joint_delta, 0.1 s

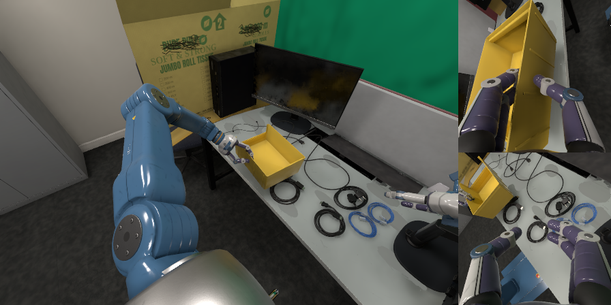R joints 126 -13 71 63 -49 18, 683 26 278, 19 63 -76, 72 -61 -33, 41, tips 0 -30 146, 12 28 146, -12 28 146. L joints 126 73 75 19 -55 -93, 506 488 139, 50 -65 -57, -75 1 -67, 0, tips 0 6 143, 12 -15 147, -12 -6 145. Torso joints 757. Camera 127 67 770, 38 58 -72, 82 -57 -2

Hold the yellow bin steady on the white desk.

R453498410364407624501t500499499i500500500m500500500 L490452563533521454500t500476486i500524488m500519490
